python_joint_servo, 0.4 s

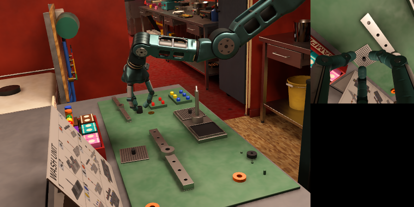R joints 25 48 54 -33 -79 -124, 582 -296 1051, 0 0 -100, -16 99 0, 30, tips 0 -23 152, 20 12 153, -20 12 152. Torso joints 830. Base. Camera 970 747 1487, -37 -85 -37, -90 43 -9
arm.servo_j([0.431, 0.839, 0.941, -0.575, -1.379, -2.172])
arm.gripper.move(0.030)
arm.move_thumb(0.000, -0.023, 0.152)
arm.move_index(0.020, 0.012, 0.153)
arm.move_middle(-0.020, 0.012, 0.152)
torso.move(0.830)
base.move(0.000, 0.000, 0.000)

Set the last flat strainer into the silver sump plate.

arm.servo_j([0.321, 0.954, 0.832, -0.533, -1.336, -2.249])
arm.move_middle(-0.020, 0.011, 0.152)
